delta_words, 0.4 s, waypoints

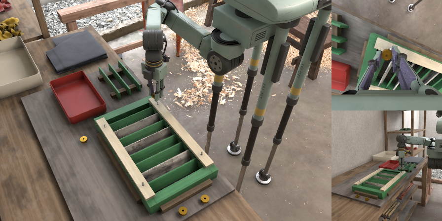R -46 849 950, 0 100 0, 81 0 -59, 25. Base. Camera 981, 0 71 71, 100 0 0

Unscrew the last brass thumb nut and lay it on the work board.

R left 52 up 3 away 45 cw 43 close 25
